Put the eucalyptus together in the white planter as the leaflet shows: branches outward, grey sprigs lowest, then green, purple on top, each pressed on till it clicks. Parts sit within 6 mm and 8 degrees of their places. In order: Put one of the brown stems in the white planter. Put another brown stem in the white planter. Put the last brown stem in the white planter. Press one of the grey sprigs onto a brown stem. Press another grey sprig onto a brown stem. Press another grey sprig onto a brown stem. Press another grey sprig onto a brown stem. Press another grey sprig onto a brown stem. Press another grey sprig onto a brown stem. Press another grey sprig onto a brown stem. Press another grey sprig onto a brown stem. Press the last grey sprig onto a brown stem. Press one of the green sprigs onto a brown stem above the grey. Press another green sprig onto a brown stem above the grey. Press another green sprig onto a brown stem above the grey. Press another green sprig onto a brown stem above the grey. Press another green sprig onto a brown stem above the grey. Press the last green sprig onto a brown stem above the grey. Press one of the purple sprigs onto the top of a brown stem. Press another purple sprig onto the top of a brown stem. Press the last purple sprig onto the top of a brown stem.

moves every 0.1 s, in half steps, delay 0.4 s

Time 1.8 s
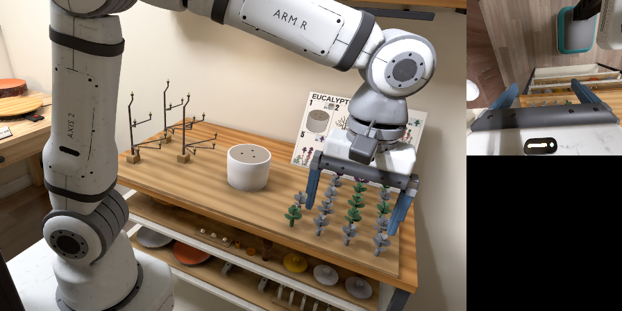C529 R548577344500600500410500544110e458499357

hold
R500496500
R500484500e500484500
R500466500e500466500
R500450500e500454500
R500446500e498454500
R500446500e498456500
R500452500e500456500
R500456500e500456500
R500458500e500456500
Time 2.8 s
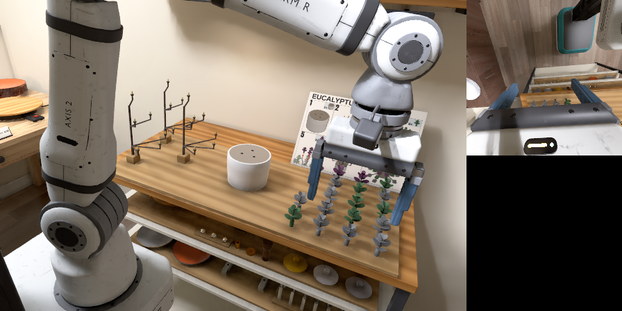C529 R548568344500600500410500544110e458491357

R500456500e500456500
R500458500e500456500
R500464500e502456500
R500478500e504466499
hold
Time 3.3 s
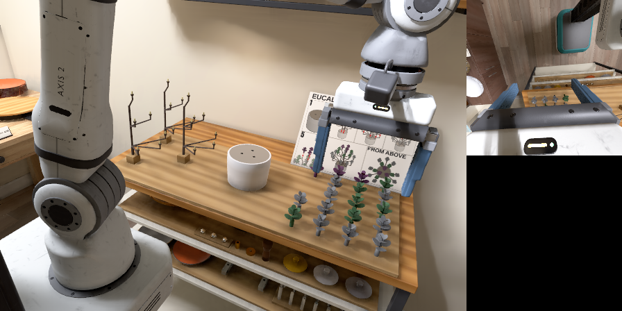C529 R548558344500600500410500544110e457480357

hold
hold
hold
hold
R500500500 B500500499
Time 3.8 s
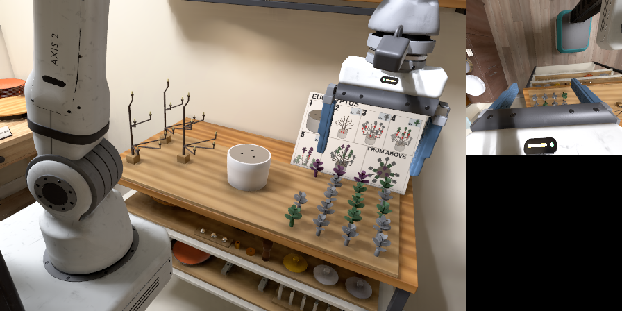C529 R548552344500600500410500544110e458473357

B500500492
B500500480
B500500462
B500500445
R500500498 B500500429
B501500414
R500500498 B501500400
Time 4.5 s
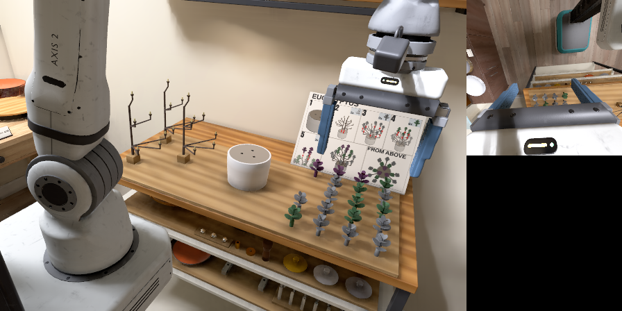C529 R548552342500600500411500546110e458473356

R501500498 B501501391
R501500498500502500500 B500501385
B501500383
B503498385
B500502396
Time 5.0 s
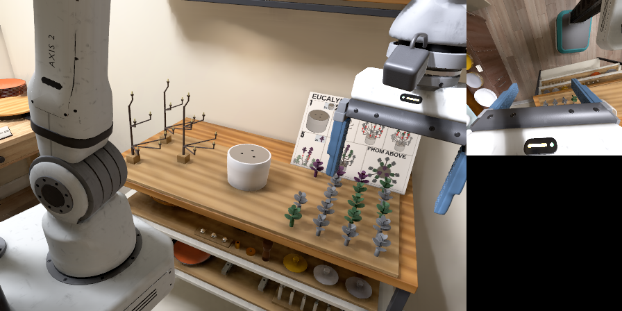C529 R545552318500600500422500563110e459473350

B497504409
B499500425
R508504500 B499498439
R512506499500498502500 B498501456
R491494506
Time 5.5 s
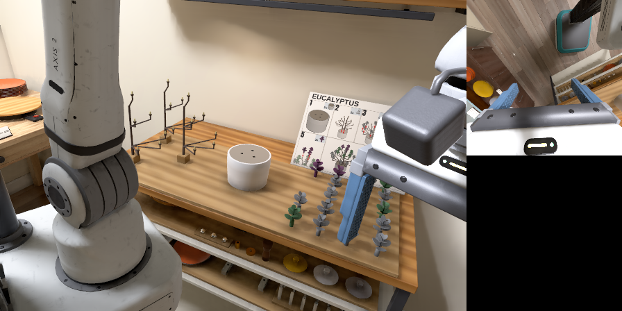C529 R534552290499600500443500582110e460473343

B504500488
R512504499 B508501506
B514501525
R497498505 B519502546
R501500504 B523503565
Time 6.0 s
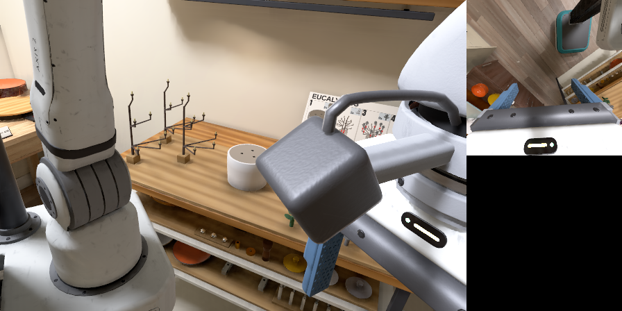C529 R524551277500600500452500588110e460473340

B527503579
B532502589
B534502597
R500500502 B533502605
R500500500500498500500 B533503609
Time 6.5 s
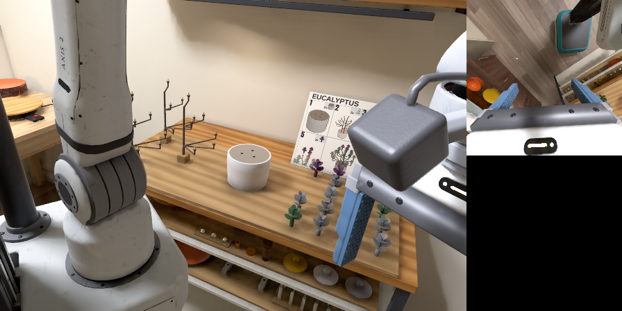C529 R539552292500600500444500583110e468473349

B533504606
B531505601
B526503593
B522505581
B519508559
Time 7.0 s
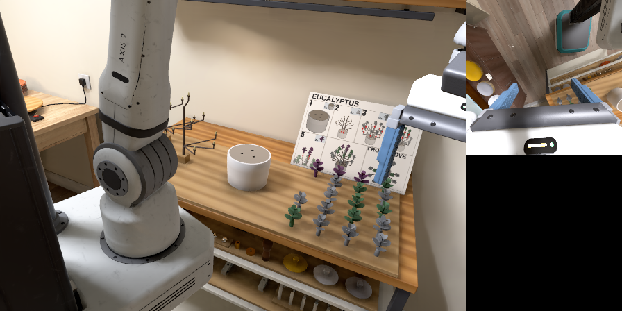C529 R563552330500600500424500565110e480473368

R496498507 B512507541
R499500494 B505506524
R501500485502502500500
R497498497
hold
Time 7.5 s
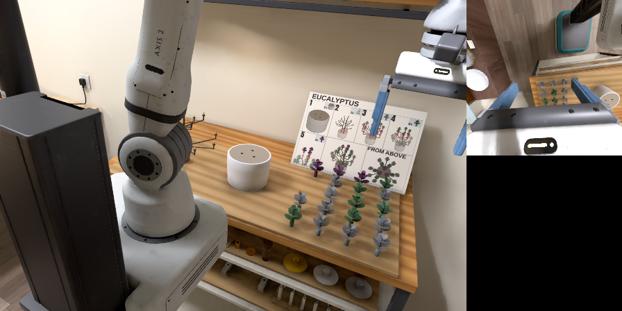C529 R575552368500600499411500546110e486473382

hold
hold
hold
hold
hold
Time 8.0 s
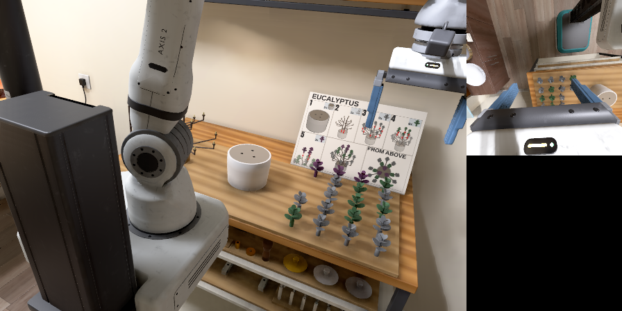C529 R576552369500600500411500545110e486473383

hold
hold
R484502520500494500500 B500500500
R467506543500486500500
R447510569500478500500
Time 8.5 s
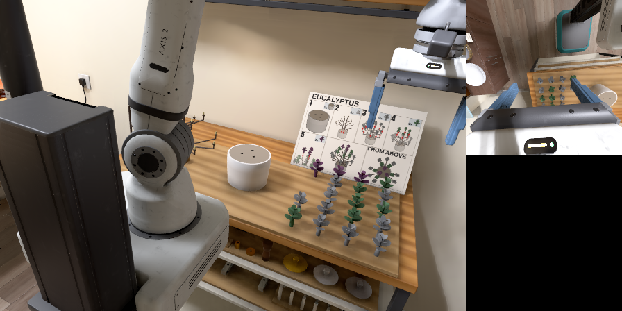C529 R576552369500600500411500545110e486473383

R436514584500474500500
R431516589502472500500
R430516592502472500460
R430514592502472500460
R430516592500472502460
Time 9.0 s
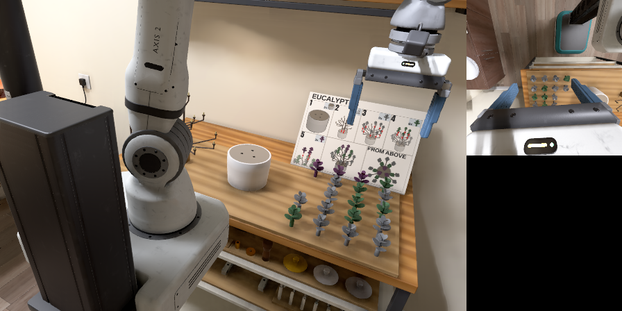C529 R567554381500600500405501533110e477472385

R430516592500472502460
R430516592502472501460
R430516592502472501460
R430516592502472501460
R430516593502472500462
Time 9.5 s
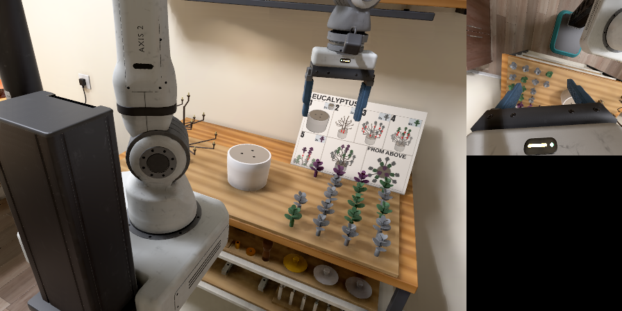C529 R549558404500600500400501509084e462472384

R430516593502470500500
R430516592502470501500
R430516593502472501500
R430516593502472501500
R430514593502472501500
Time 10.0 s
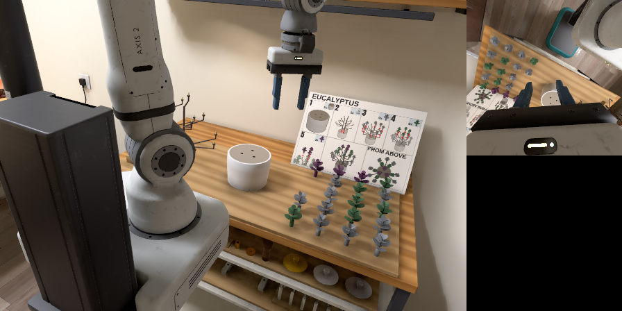C529 R531562426501600500401501484039e457472379

R430514593502472501500
R431514595502472501500
R430516593500472502500
R430516593500472502500
R430516593502472501500
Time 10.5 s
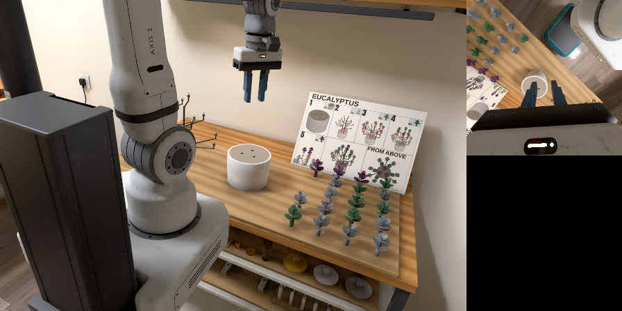C529 R514566449501600501408501460028e463472379

R431516595503470503500
R430516593503470503500
R431518595502472501500
R431518595502472501500
R429516596500472502500
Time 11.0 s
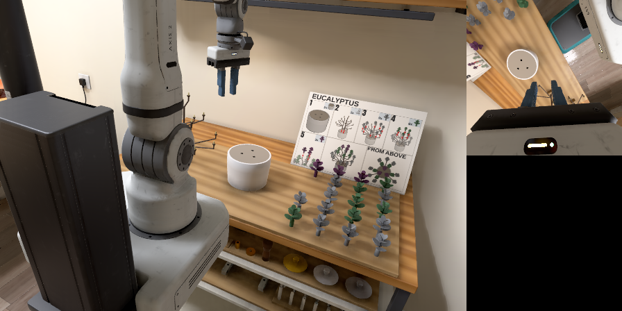C529 R496570472500600501421501439028e469472391

R430516593500472502500
R430518593500472502500
R433518589502472501500
R438516583502474501500
R453514567502480500500
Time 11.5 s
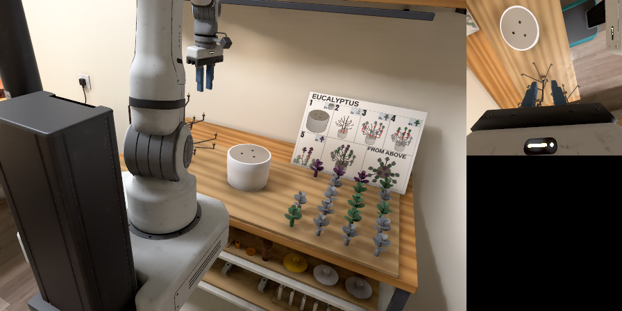C529 R478574494499600501438500421028e470475410

R467512549500486500500
R482506525
hold
R500498502502500501500
hold
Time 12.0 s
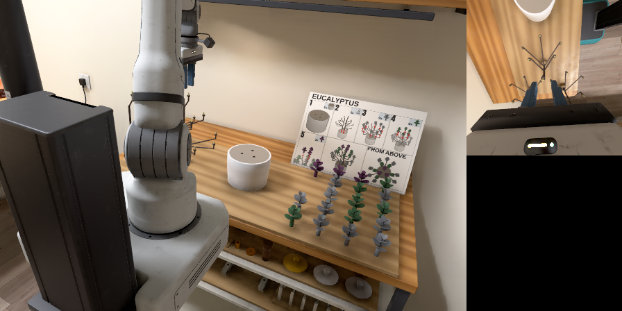C529 R464578512499600501454500411028e467481427

hold
R495520497
R490542494
R491564496
R494572500
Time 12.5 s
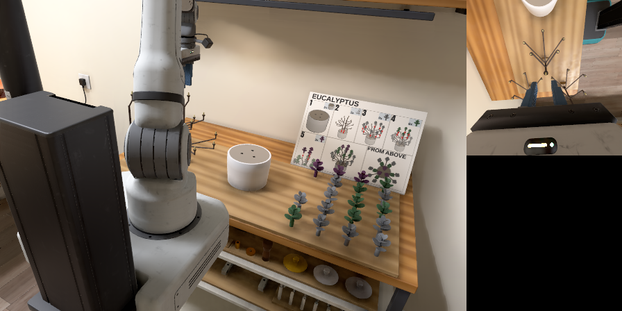C529 R463578514498600501455500410028e467481428

R496572501
R498562500
R498548500
R498534500
R498522500
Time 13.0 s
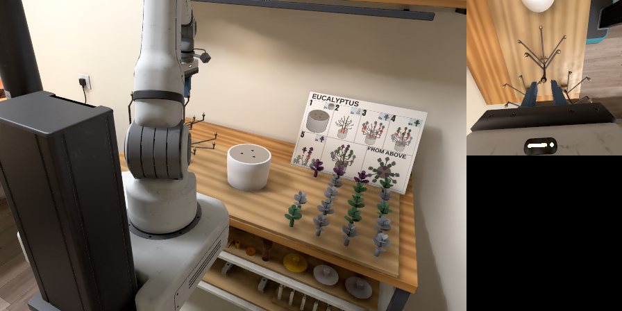C529 R461593513498600501455500411028e466484434

R500514500
hold
hold
hold
R500500500500500500472
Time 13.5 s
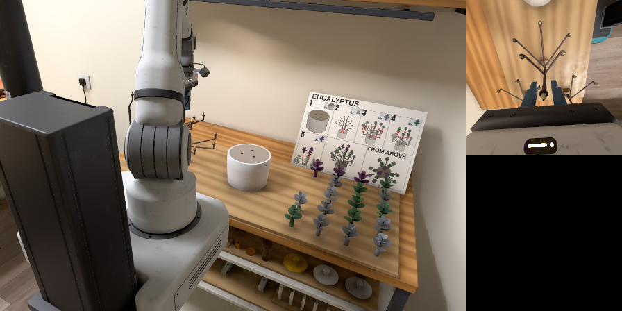C529 R461602513498600501455500411028e466487438

hold
hold
hold
hold
hold
hold
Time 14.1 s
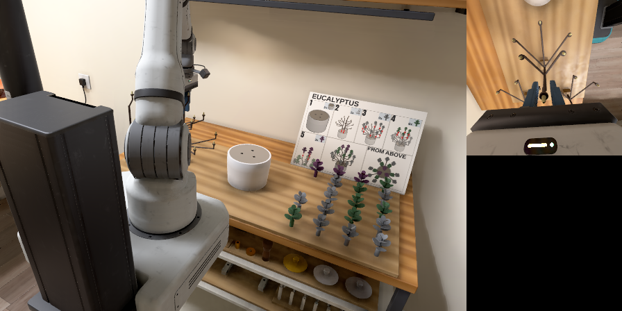C529 R461602513498600501455500411014e466487438

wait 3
R500474500
R500450498
R500432498
R505436497
R524448488500504500500
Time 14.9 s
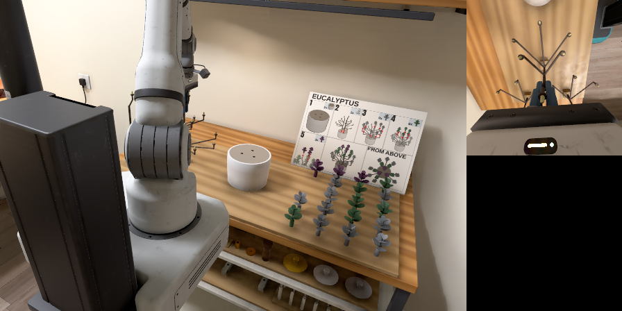C529 R461601513498600501455500411006e466486438

R546462476500510500500
R569462462500516498500
R581456453500520498500
R589452451498522499500
R591452451498522499500
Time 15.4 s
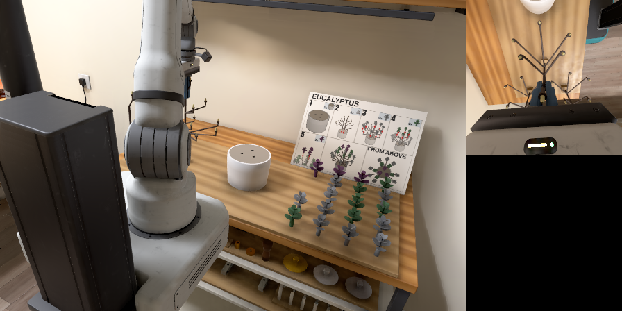C529 R465587511498600502453500412006e467482429

R591450451498522499500
R588450449497522497500
R590456449497522497500
R594468448498522499500
R598484447498522499500
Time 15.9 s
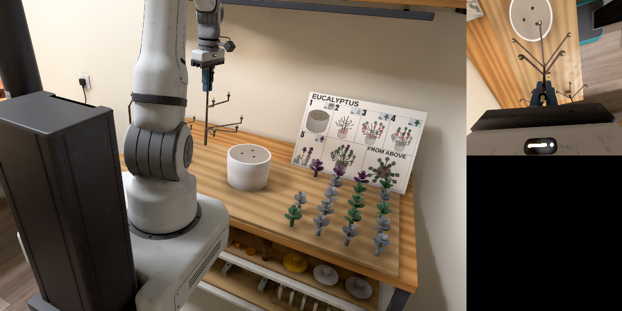C529 R489574498499600501436500423006e473476416

R600498446498522499500
R595506450497522497500
R585510454500520498500
R562514466500516498500
R540516478500510498500
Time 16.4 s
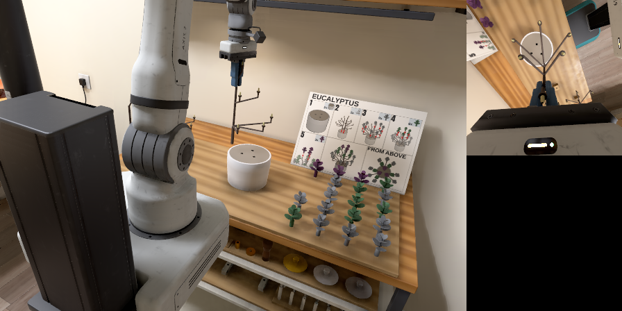C529 R511568487500600500424499435006e477475407

R518512489
hold
R500500500
hold
hold
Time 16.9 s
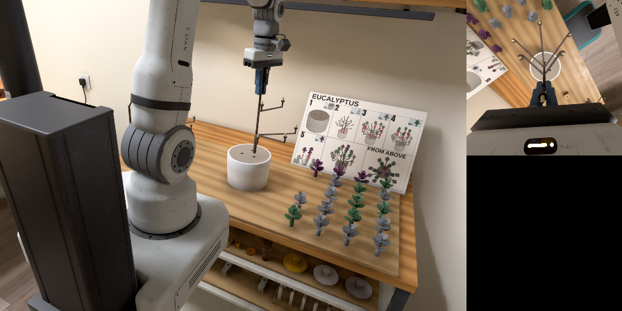C529 R525572479501600499417500445006e481475407

hold
hold
R498502499
R493504498
R493506498
R496508499
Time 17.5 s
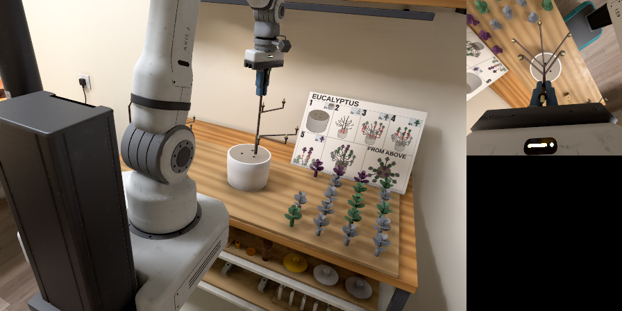C529 R525572479501600499417500445006e481475407

R500512498
R500514500
R500512500
R500510500
R500512500
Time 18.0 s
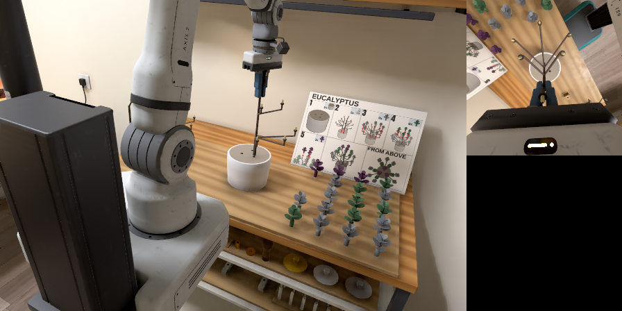C529 R524574479501600499417500445006e481475407

R500512500
R500512500
R500510500
R500512500
R500512500
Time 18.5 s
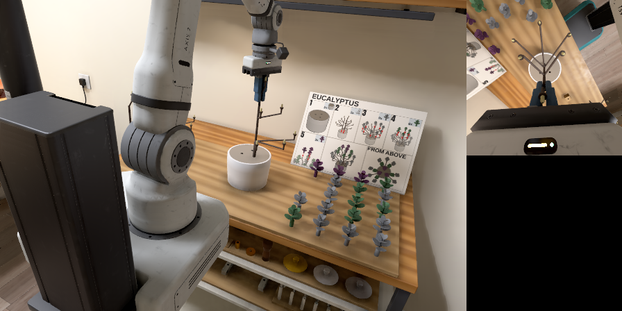C529 R524577479501600499417500445006e481475408

R500512500
R500510500
R500510500
R500512500
R500512500
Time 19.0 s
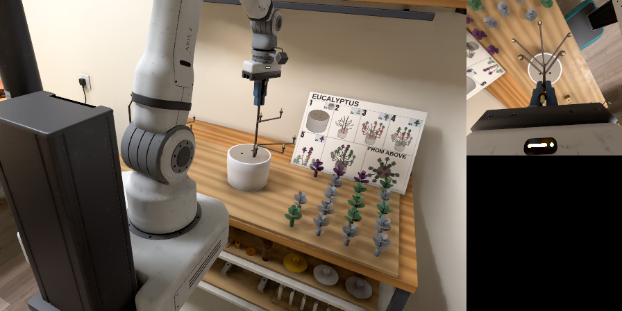C529 R524580479501600499417500445006e482476410

R500512500
hold
R500500500
hold
hold
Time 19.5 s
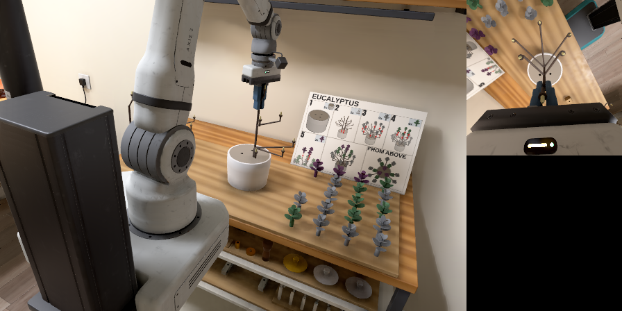C529 R524583479501600499417500445006e483476411

hold
hold
hold
R500500500500500500520
hold
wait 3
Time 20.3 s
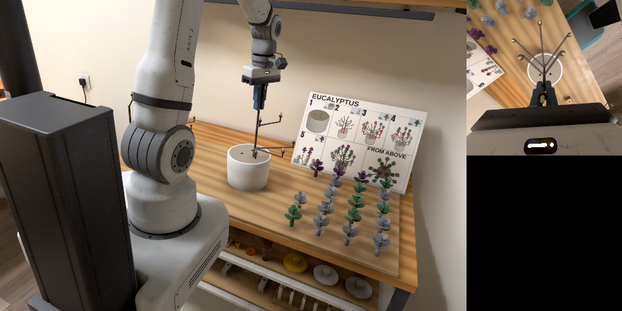C529 R524583479501600499417500445006e483476411

hold
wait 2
R500472498
R500444498
R500414500
R500406500
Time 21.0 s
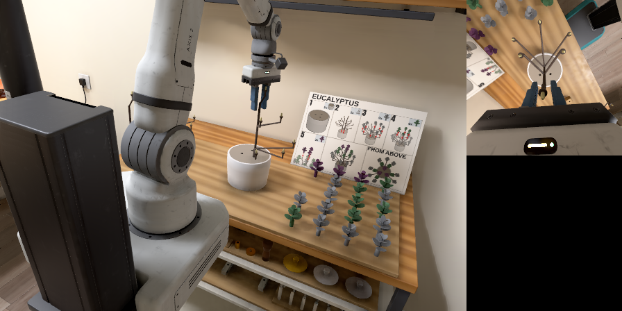C529 R524583479501600499417500445026e483476411

R500416502
R497436505500504500503
R492466516500512500500
R482488529500522500500
R475504541498530500500
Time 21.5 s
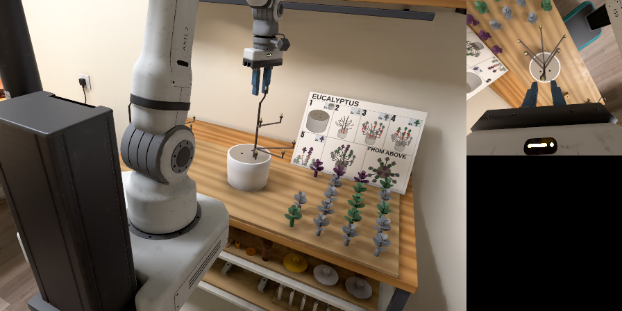C529 R524566479501600499417500445026e479474404

R469504551500536500500
R465504552500538500500
R465504552500540500500
R465504550500540500500
R465504550500540500500
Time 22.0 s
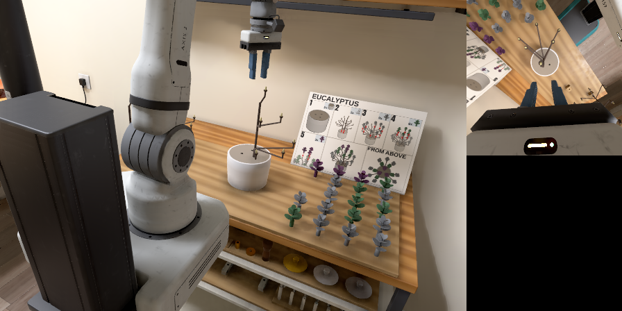C529 R520560485501600499409500459029e479475408

R464502548500538500500
R463502548500538500500
R463500548500538502500
R462500546500540502500
R462500545500540500500
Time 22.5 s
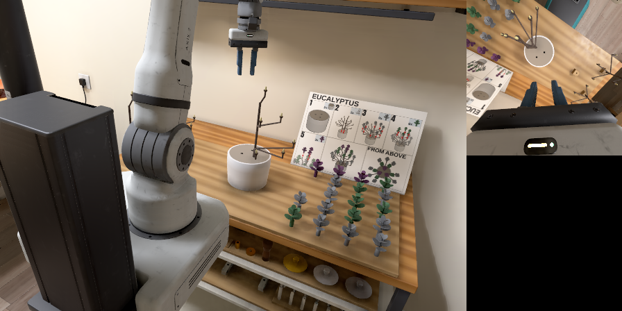C529 R511561498501600498400501493029e479477416

R460498545500540500500
R457498544500538500500
R459496543500538502500
R457496542500540502500
R457494542500540500500
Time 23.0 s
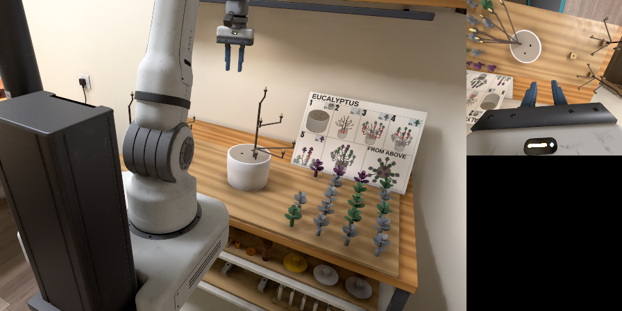C529 R502561509500600498404501527029e478480424

R456498540500538500500
R456498540500538500500
R456502540500540502500
R454504538500540500500
R453510536500540500500
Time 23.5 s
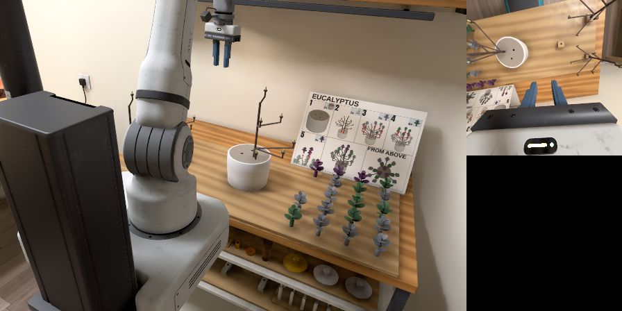C529 R491560520499600497418501557029e475484432

R451512537502538500500
R451516537502538501500
R451518535500538502500
R451520535500540502500
R450520533500540500500
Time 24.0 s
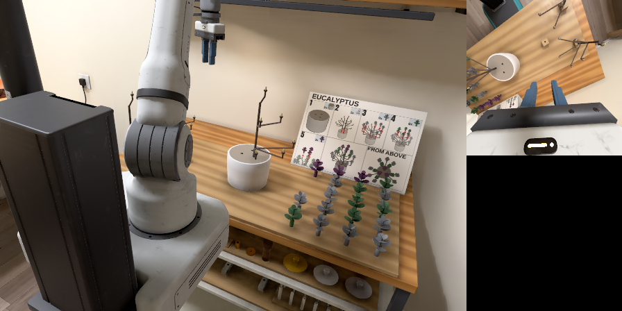C529 R479562530498600498443501582029e472488440

R449520533500540500500
R448520531500538502500
R448520531500538502500
R448520529500540502500
R445522528500540500500
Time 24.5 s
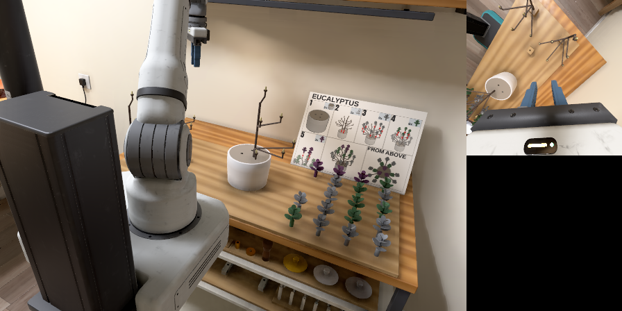C529 R467566538498600499473500596029e467493448

R445522528502540500500
R445522528502538500500
R445520526500538502500
R447520526500538502500
R450520523500534502500
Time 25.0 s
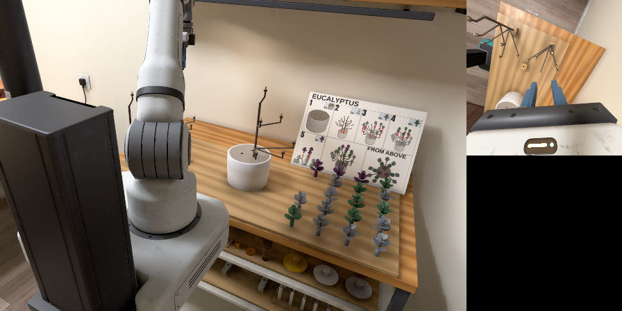C529 R453572546497600500507500600029e462499454

R459516518502528500500
R470512512500520500500
R485506506
hold
hold
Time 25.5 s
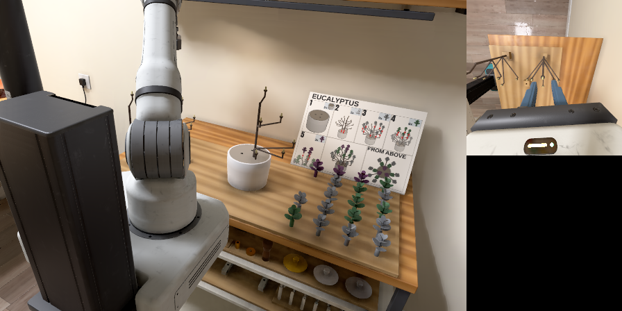C529 R440577552496600501538500592029e456506460

R500498500
hold
hold
R500520498
R497542497500500502500
R495564497
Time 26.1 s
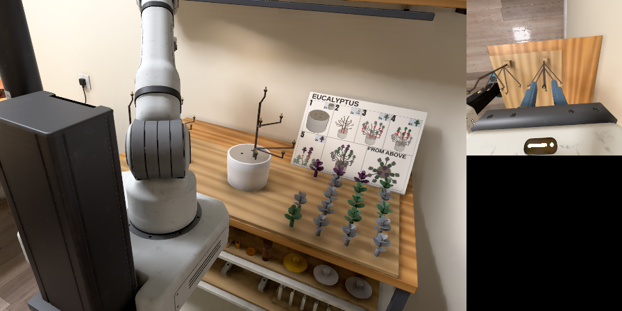C529 R437578553497600502544500590029e455507461

R496572501
R496572501
R498562500
R498546500
R500534498
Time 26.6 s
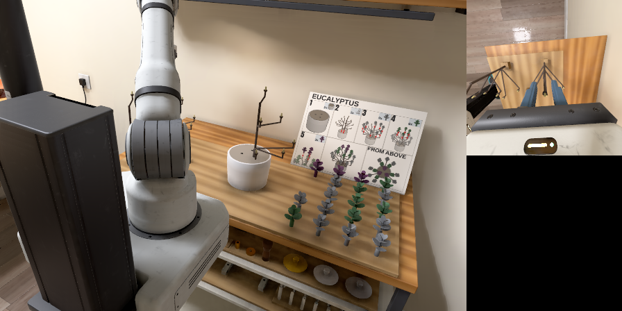C529 R436589553496600502544500590029e455509462

R500522500
R500514500
R500506500
hold
hold
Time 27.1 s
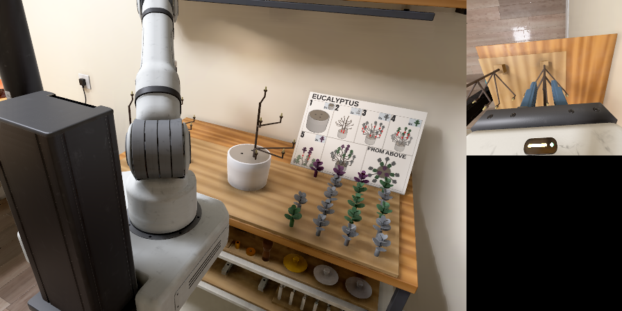C529 R436601553496600502544500590029e454512465

R500498500500502500471
hold
R500500500500500500500
hold
hold
hold
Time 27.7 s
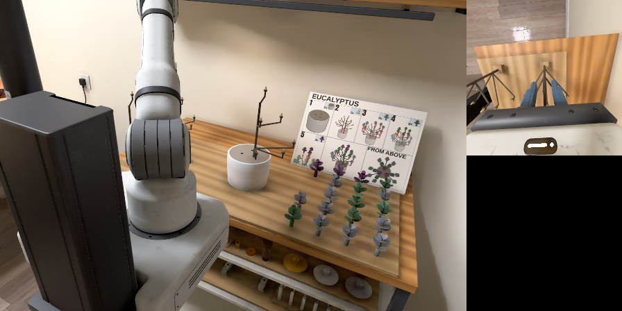C529 R436602553496600502545500589028e454512465

hold
hold
R500472500
R500446498
R501432496
R503444487500496500500
